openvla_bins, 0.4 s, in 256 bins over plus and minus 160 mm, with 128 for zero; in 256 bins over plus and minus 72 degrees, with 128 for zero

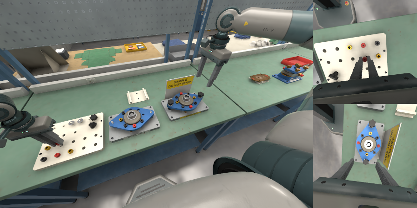R 260 -135 570, 0 67 74, -32 -70 63, 84. L -475 185 499, 0 67 74, -95 24 -22, 17. Base. Camera 526, 0 -67 -74

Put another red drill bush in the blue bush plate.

128 128 128 128 128 128 168 182 92 140 128 128 128 0 128 128 128
